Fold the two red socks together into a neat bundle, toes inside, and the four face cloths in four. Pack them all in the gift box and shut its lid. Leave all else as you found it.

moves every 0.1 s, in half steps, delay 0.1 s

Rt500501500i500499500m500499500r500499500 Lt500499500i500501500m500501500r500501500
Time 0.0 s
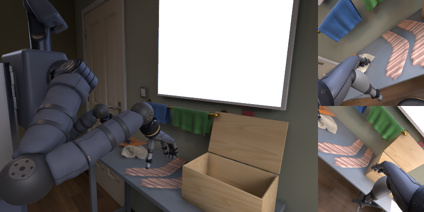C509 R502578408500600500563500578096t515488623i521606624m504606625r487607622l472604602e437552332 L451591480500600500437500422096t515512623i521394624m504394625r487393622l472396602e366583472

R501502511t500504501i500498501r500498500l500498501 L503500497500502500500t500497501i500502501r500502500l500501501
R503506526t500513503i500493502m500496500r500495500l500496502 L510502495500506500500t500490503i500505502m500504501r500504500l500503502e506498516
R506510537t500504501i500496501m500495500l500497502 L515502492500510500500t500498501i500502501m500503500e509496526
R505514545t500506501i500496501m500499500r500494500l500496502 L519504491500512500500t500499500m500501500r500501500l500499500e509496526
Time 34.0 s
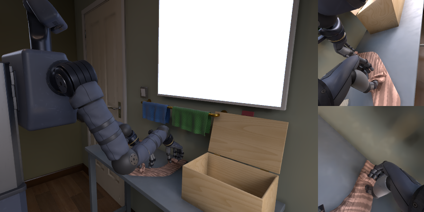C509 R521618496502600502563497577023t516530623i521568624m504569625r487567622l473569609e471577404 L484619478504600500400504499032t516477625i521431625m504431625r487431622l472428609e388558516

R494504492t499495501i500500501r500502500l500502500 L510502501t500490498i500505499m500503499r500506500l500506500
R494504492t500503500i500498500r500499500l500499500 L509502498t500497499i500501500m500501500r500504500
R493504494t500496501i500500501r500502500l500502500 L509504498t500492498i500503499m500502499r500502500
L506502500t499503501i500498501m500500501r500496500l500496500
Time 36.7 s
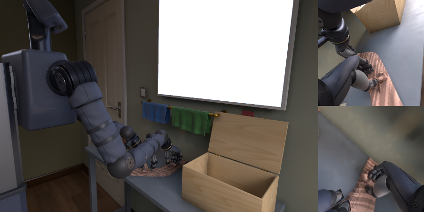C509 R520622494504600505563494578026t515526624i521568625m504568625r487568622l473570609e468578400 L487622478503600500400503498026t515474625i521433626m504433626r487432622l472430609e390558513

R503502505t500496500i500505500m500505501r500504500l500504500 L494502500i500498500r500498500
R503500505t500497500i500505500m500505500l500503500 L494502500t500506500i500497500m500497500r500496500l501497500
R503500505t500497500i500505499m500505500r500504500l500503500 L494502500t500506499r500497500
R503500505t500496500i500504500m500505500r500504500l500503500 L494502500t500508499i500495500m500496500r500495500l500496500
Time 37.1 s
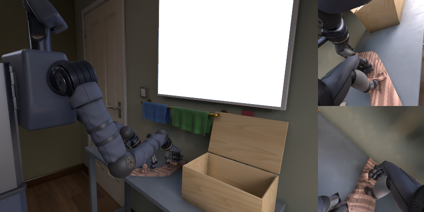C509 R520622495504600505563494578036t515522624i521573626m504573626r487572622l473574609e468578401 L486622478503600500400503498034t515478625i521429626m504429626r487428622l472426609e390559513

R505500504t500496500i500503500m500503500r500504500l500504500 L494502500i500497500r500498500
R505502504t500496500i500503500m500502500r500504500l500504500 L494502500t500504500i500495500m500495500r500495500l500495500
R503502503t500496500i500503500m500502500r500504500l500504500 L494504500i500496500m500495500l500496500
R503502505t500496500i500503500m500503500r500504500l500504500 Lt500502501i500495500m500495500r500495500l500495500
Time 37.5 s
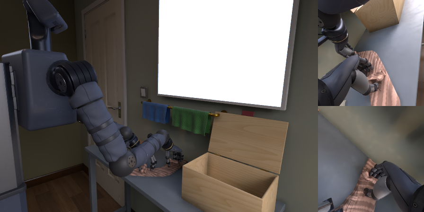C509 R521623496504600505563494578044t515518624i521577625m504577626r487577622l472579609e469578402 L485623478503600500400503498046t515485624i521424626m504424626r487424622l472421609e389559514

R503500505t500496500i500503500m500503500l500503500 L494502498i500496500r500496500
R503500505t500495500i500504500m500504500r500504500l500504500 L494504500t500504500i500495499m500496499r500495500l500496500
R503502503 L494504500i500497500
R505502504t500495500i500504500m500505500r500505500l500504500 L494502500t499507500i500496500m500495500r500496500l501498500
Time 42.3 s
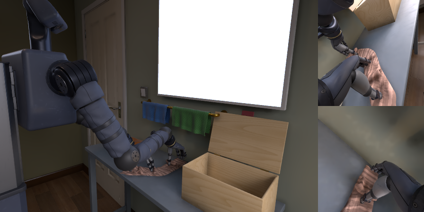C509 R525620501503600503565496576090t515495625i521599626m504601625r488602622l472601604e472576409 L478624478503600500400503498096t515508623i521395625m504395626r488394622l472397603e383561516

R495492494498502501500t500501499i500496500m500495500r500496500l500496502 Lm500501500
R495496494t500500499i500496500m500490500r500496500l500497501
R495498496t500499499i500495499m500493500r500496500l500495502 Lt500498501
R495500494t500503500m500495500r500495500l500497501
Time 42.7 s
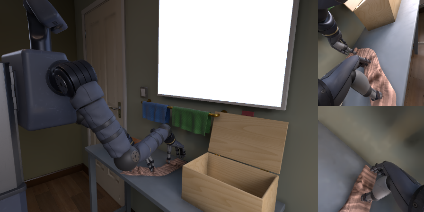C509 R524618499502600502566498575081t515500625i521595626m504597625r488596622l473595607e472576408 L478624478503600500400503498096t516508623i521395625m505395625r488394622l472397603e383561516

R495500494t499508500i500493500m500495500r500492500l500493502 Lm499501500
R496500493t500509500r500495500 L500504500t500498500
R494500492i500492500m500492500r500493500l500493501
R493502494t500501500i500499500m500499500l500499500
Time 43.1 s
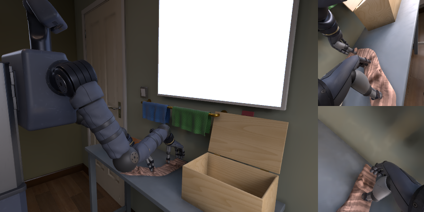C509 R523618498502600502566498575066t515507625i521588626m504589625r488588622l473587609e471577406 L478624478503600500400503498096t516508623i521395625m504396625r488394622l472397603e383561516

R493502494t500506500i500497500m500497500r500495500l500498500
R495500494t500502500i500497500m500497500l500498500
R496500493t500509500i500489500m500488500r500491500l500492500
R496500493t500510500i500489500m500488500r500490500l500491500
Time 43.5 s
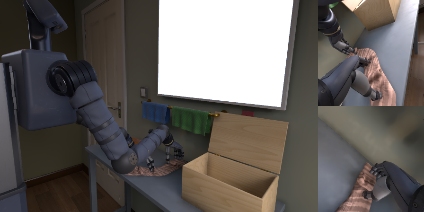C509 R521618496502600502566498575058t515511625i521585626m504585626r488583622l473584610e470577405 L478624478503600500400503498096t516508623i521395625m504396625r488394622l472397603e383561516

R495500494t500510500i500488500m500488500r500489500l500494500 Lm501500500
R495500494t500503499i500497499m500499499r500494500l500495500
R495500494t500509498i500494499m500497499r500495500l500495500
R497500497t500503500i500497500m500496500
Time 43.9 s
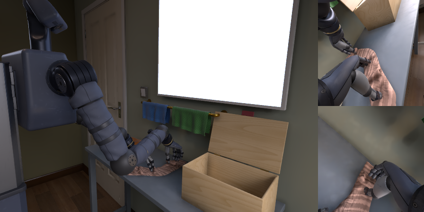C509 R520618495502600502566498575036t515521625i521572625m504572625r488571622l473575610e470577403 L478624478503600500400503498096t516508623i521395625m504395625r488394622l472397603e383561516

R499502498i500496500m500496500r500498500l500497500 Lm499500500
R499508498t500498500i500501500m500499500r500499500
R499512498t500505499i500497499m500499499r500499500
R498518499t500502500i500499500m500498500
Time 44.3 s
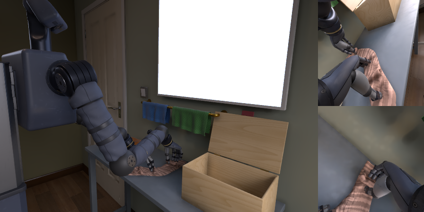C509 R520619494502600502566498575030t515524624i521569625m504569625r488569622l472570610e469578403 L478624478503600500400503498096t516508623i521395625m504395625r488394622l472397603e383561516

R498522499t500505499i500498500m500499500 Lt500498501m500500501
R498516499t501512497i500495499m500497499r500496500l500496500
Rt500499501i500500501m500499501r499500500l500499500
R500502500t500502500i500499500m500499500r500496500l500496500
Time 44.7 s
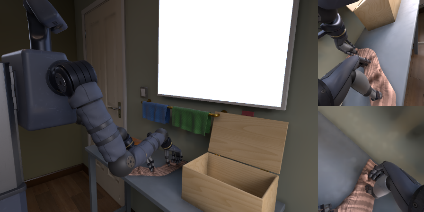C509 R519622494502600502566498575021t516531623i521566625m504568624r488567622l472569610e468578402 L478624478503600500400503498096t515508623i521395625m504395626r488394622l472397603e383561516

Rt500506499i500496499m500498500r500496500l500496500
Rt500507498i500495499m500497499r500495500
Rt500502500i500498500m500498500 Lt500499500
Rt500497501r500498500l500498500 Lm501500499
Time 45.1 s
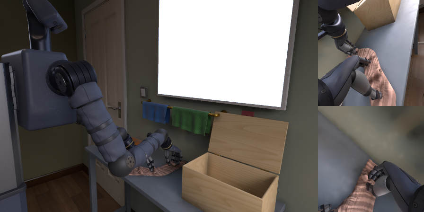C509 R519622494502600502566498575012t516536622i521562624m504565624r487562622l472565610e468578402 L478624478503600500400503498096t515508623i521395625m504395626r488394622l472397603e383561516

R500502500t500496502i500501501
R500504500t500497501r500498500l500498500
R500506500
Rm500499500r500498500l500498500
R500504500 Lt500498500
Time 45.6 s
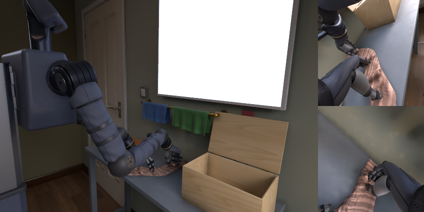C509 R519623494502600502566498575016t515533624i521563625m504564625r487560622l472562610e468578402 L478624478503600500400503498096t515508623i521395625m504395625r488394622l472397603e383561516

R500504500t500499501
R500504500 Lt500498501m500500501
Rt500499500m500500501 Lt500498501
R501500502t500497500i500502500m500502501r500503500l500503500
R503496503t500496500i500503500r500506500l500506500 Lm499501500
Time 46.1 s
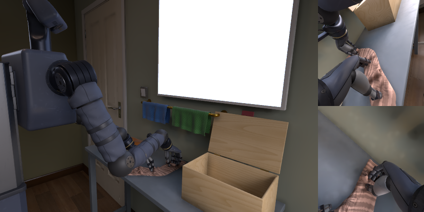C509 R519623494502600502566497575016t515532624i521563625m504564625r487559622l472561610e468578402 L478624478503600500400503498096t515508623i521395625m504395626r488394622l472397603e383561516

R505496506t500490500i500509500m500508500r500512500l500512500 Lt500499500
R505498506t500495500i500504500m500504500r500507500l500507500
R505500506t500491500i500509500m500509500r500510500l501510500
R505498506t500497500i500503500m500503500r500504500l501504499
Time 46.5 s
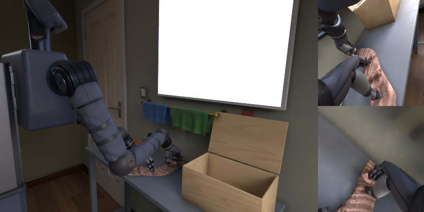C509 R520623495501600502566498575030t515524624i521569625m504570625r487569622l472571610e469578403 L478624478503600500400503498096t515508623i521395625m504395625r488394622l472397603e383561516

R505498506t500492500i500508500m500507500r500508500l500508499
R505500506t500497500i500503500m500503500r500503500l500503500
R503500505t500493500i500507500m500507500r500507500l500506500
R503500505t500497500i500503500m500503500r500503500l500503500
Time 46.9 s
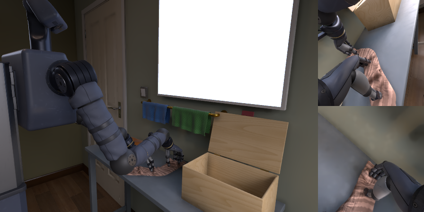C509 R521622496501600502566498575045t515517624i521577625m504577625r487577622l472579609e469578405 L478624477503600500400503498096t515508623i521395625m504395625r488394622l472397603e383561516

R505500504t500493500i500506500m500506500r500506500l500506500
R505500504t500497500i500503500m500503500r500503500l500504500
R505500506t500494500i500506500m500506500r500506500l501504500 Lm501500500
R505500506t500497500i500503500m500503500r500503500l500503500
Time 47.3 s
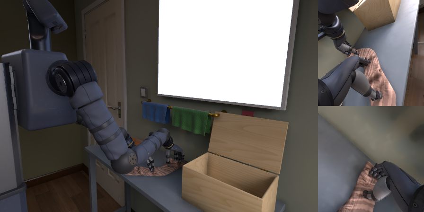C509 R522622497501600502566498575055t515512624i521582625m504582625r487582622l472585609e470577406 L478624477503600500400503498096t515508623i521395625m504395625r488394622l472397603e383561516

R503500505t500494500i500506500m500505500r500506500l500505500
R503500505t500497500i500503500m500503500r500503500
R505500504t500494500i500505500m500506500r500506500
R505500504t500497500m500503500r500503500l500502499
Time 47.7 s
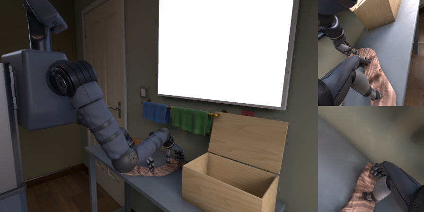C509 R523622498502600502566498575065t515507624i521587625m504587625r487588622l472590609e470577407 L478624478503600500400503498096t515508623i521395625m504395625r488394622l472397603e383561516

R505500504t500494500i500505500m500505500r500505500l500505498
R505500506t500496500l500504498
R505500506t500494500i500505500m500506500r500505500l500505498
R503500505m500503500
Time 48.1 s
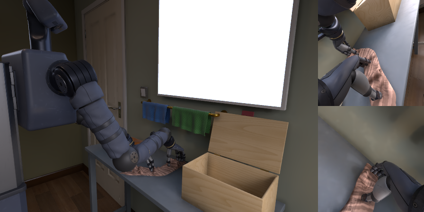C509 R524622499501600502566498575076t515501624i521593625m504593625r487593622l472594607e471576408 L478624478503600500400503498096t515508623i521395625m504395625r488394622l472397603e383561516

R503500505t500495500i500505500m500505500r500505500l500504498 Lm499500500
R505500504i500504500r500504499l500503499
R505500504t500495500i500505500m500505500r500505499l500504498
R503500503l500502499
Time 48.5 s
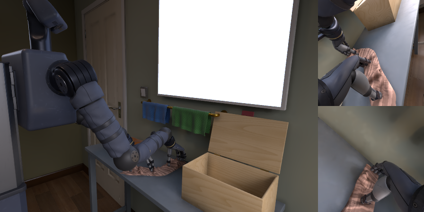C509 R525622500502600502566498575088t515495624i521599625m504598625r487599622l472599605e471576409 L478624478503600500400503498096t515508623i521395625m504395625r488394622l472397603e383561516

R501500502l500501499
Rm500501500l500501500 Lt501499500
Rl500500501
hold
Rl500499500
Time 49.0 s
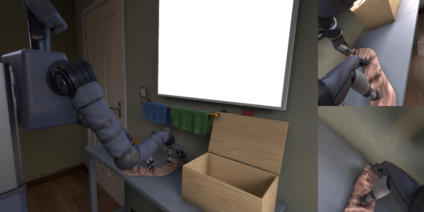C509 R525622500502600502566498575094t515492624i521601625m504601625r487601621l472601604e471576410 L478624478503600500400503498096t515508623i521395625m504395625r488394622l472397603e383561516

Rl500501499
Lm501500500
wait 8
Lm499500500
Lt500498501
hold
hold
hold
Lt500499500
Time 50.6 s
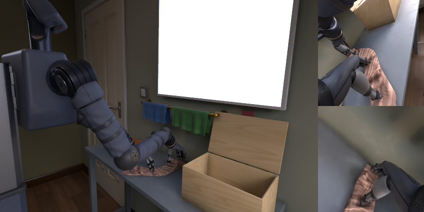C509 R525622500502600502566498575094t515492624i521601625m504601625r487601621l473597606e471576410 L478624478503600500400503498096t515508623i521395625m504395625r488394622l472397603e383561516

Lt500498500
hold
R500498500 L499500502t500496501i500502501m500503500r500502500l500501501
R500486500 L499488502
R498474499 L499472504t500496502i500503501m501505501r500503500l500502501
R497472497500502500500 L497464503501498498500t500500501m500502500r500502500
R493474494500504500500t500501500i500499500r500498500l499502499 L492464506501496498500i500503500m500502500r500503500l500502501
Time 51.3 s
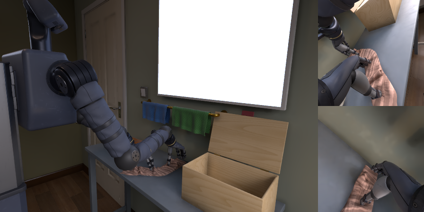C509 R525619500502600502566498575094t515492624i521601625m504601625r487601621l473597606e472576409 L478621478503600500400503498091t516504624i521398625m504398625r488397622l472398604e382561517

R488478490500506500500r500500501l499503499 L489466509500494500500t500502500
R483482487500506500500t500501500r500499500l499502499 L483468516500492500500t499500500m500502500r500503500l500499500
R476484482499508502500t500506501i500497501m500498500 L474470524500488500500t499496500m500501500l500501501
R469482478499512502500t500503500i500497500m500497500r500497500l500499500 L466472532499486502500t500491501i500502501m500502500r500502500l500502501
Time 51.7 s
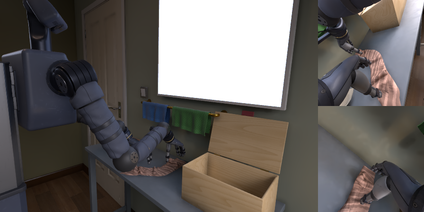C509 R522614498502600502569497572092t515493624i521600625m504601625r487601622l472599605e470577408 L475614480504600501400504494090t515506625i521401625m504400625r488400622l472400604e380560521

R460484474498516499500t500504501i500498500m500499500 L458474538499482502500t500498500i500502500m500501500e465492527
R457486471498518499500t500509501i500495500m500498500r500496500l500498501 L454474543499480502500t500494501i500506501m500503500r500502500l500502501
R453490469500518500500t500499500i500501500m500500499 L453476545499480502500t500501500i500499500m500501500r500501500
R453492467500518500500t500504500i500498500m500498500r500496500l500497502 L453480545499478502500t500495500i500501500m500502500r500502500
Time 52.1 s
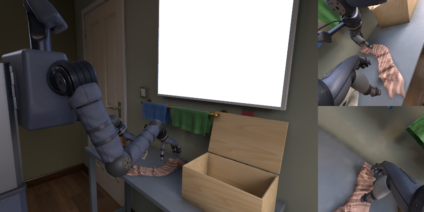C509 R514611492502600501577498564083t515499625i521596626m504599625r487597622l472598605e464580403 L466607488503600501402503480082t515500625i521404626m504402625r488402622l472402606e371558526

R455494470500518500500t500497499m500497500 L454482543499480502500t500502499i500499499r500501500
R456496472499520502500t500500499i500497499m500494500r500497500l500499500 L457484541499482502500t500496500i500504500m500502500r500502500l500501500
R457498477498520501500t500500499i500497499m500495500l500498501e477506485 L460486538500484500500t500503500i500498500m500501500r500501500e463490518
R456500481498520499500t500502499i500496499m500495500r500497500l500497501e491502481 L462488537500486500500t500503500i500499500r500501500l500501501
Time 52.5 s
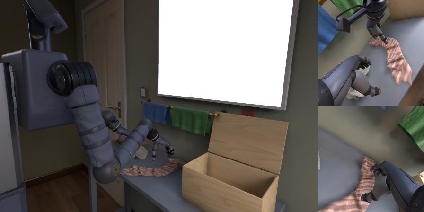C509 R504609485501600502585498552079t515500625i521594626m504595625r487593621l472595607e454583399 L456603498502600500406502465078t515498625i521405626m504404625r488404622l472403606e361558530

R455504483498522499500t500504500i500497500e492502485 L464488537499486502500t500504499i500501499m500501500r500501500l500502501
R450504487500522500500t500504500i500496500r500496500l500497501e490502491 L465488535499486502500t500501499m500502500r500502500l500501501
R447504489500524500500m500497500e489502495 L465488535499486502500t500498500i500499500
R447504490500524500500t500505500i500496500m500498500r500496500l500497501e489502501 L465490535499486502500t500490501i500503501m500504500
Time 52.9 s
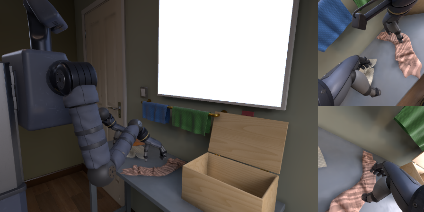C509 R494610482502600501593498537071t515504624i521590625m504590625r487590621l472591608e452584396 L448600506502600500411502455080t515500624i521406625m504405625r488405622l472405607e353555534

R448506493500522500500t501512500i500493501m500496500r500498500e491502503 L465490535500486500500t500499500i500502500m500501500l500501500
R450506494500522500500t500502500i500497500m500499500r500498500e491502508 L465490535500488500500i500503500m500501500r500501500
R454506495500520500500t500506500i500496500m500496500e483504509 L465490535499488502500l500501500
R457508496498516499500t500496500i500502500m500499500 L465490535499488502500t500501500r500502500
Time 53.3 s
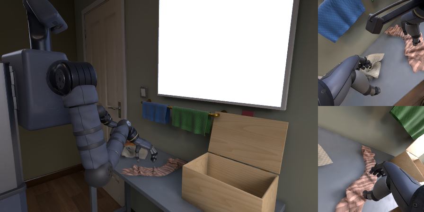C509 R482611480503600501598497519058t515512625i521583625m504587625r487587621l472589609e449584396 L440598514502600500416502446074t515497625i521408626m504408625r488406622l472406607e345553536

R462510495498514501500t500497500m500499500 L464492537500488500500l501503501
R466512496499512502500 L465494535500488500500i500499500l500501501
R467516499500510500500i500501500 L465496535499488502500t500495500i500502500m500501500
R470518497500510500500 L466496536499490502500t500499500i500502500
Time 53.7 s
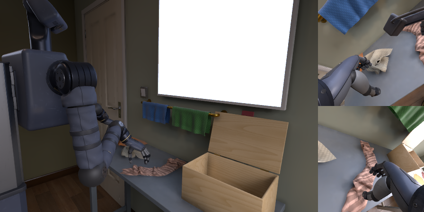C509 R473613479503600501600497508061t515509625i521585625m504585625r487586621l472589609e443585398 L432596522501600500421501439075t515498625i521408626m504408625r488408622l473408608e336550537

R473520500500508500500 L467498534500490500500t500495500i500503500m500502500
R477520501500506500500 L470498533500490500500t500502500i500501500m500501500
R485512502 L482498520
L494500507i500499500
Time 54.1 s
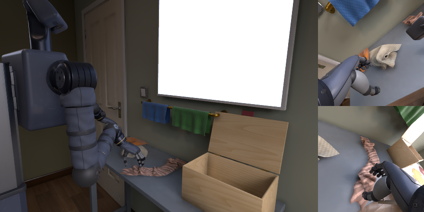C509 R467617479503600500600497502062t515508625i521585625m504585625r487586621l472589609e438586399 L424596530501600500426501432070t515494625i521410626m504409625r488408622l472407608e328547538

R501502498
hold
hold
hold
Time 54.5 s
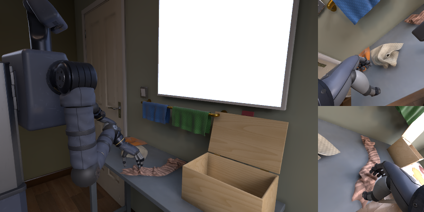C509 R467618479503600500600497502062t515508625i521585625m504585625r487586621l472589609e437586398 L424596531501600500427500432073t515497625i521409626m504409625r488408622l472407608e327546538

R500506500
R500512500
R501516498
R501516498
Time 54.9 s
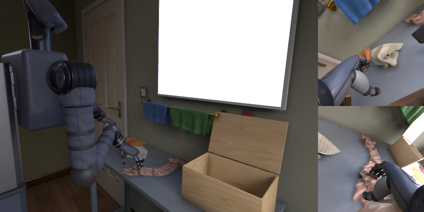C509 R467620479503600500600497502062t515508625i521585625m504585625r487586621l472589609e437586398 L424596531501600500427500432073t515497625i521409626m504409625r488408622l472407608e327546538

R500514500
R500512500
R500508500
R500502500499500502500
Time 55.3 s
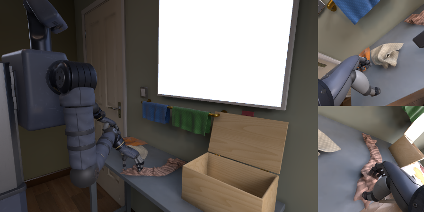C509 R467623479503600500600497502062t515508625i521585625m504585625r487586621l472589609e437586398 L424596531501600500427500432073t515497625i521409626m504409625r488408622l472407608e327546538

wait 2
R500500500
R500502500
R500506500
R500506500
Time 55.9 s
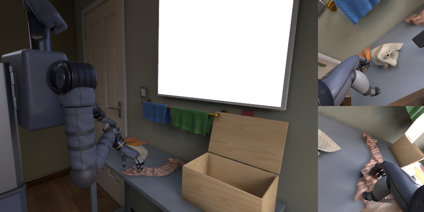C509 R467623479502600500600498502062t515508625i521585625m504585625r487586621l472589609e437586398 L424596531501600500427500432073t515497625i521409626m504409625r488408622l472407608e327546538

R500506500
R500506500
R500506500t500502500i500498500m500498500r500497500l500497500
R502506499t500506500i500497500m500499500r500494500l500493500 L500500500
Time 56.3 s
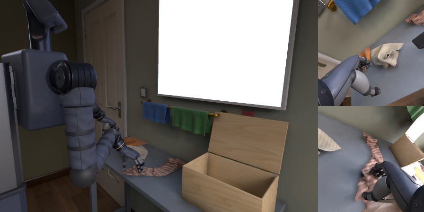C509 R467624479502600500600498502062t515508625i521585625m504585625r487586621l472589609e437586398 L424596531501600500427500432073t515497625i521409626m504409625r488408622l472407608e327546538

R504504499t500503500i500497500m500497500r500497500l500498500
R506504500t500501500i500499500m500500501r500496500l500497500
R506506500t500506500i500496500m500498500r500496500l500497500
R506504500t500503500m500497500r500497500l500498500
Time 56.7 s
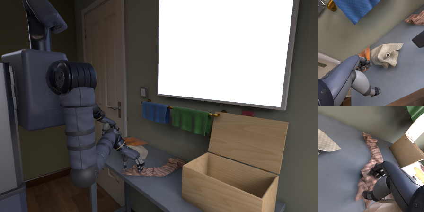C509 R467624479502600500600498502057t515510624i521582625m504583625r487582621l472584609e437586398 L423596531501600500427500432073t515497625i521409626m504409625r488408622l472407608e327546538

R507504498t500505500i500495500m500495500r500496500l500496500
R509506498t500504500i500495500
R506504500t500504500i500495500m500496501r500495500l500496500
R506504500t500505500i500495500m500496501l500496500
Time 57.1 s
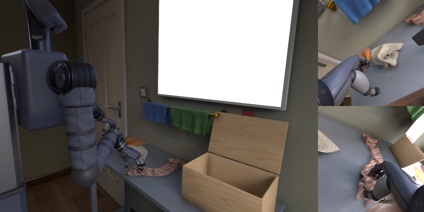C509 R469624479502600500600498502048t515514625i521577625m504578625r487577621l472579609e438586398 L423596531501600500427500432073t515497625i521409626m504409625r488408622l472407608e327546538

R507504498t500504500i500495500m500496501r500495500l500496500
R507506498t500505500i500495500m500495500l500496500
R506506500t500505500i500495500m500495500r500495500l500496500
R504506499t500505500i500495500m500495500l501496500
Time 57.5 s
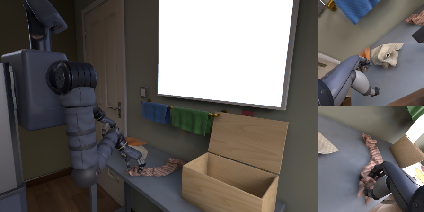C509 R470624479503600500600497502038t515519625i521572625m504572625r487571621l472574609e438586398 L423596531501600500427500432073t515497625i521409626m504409625r488408622l472407608e327546538

R504506499t500505500i500495500m500496500r500495500l501495500
R504506499t500505500i500495500m500496500l500496500
R504506499t500506500i500495500m500496501r500495500l500495500
R504506499t500506500i500495500m500496501
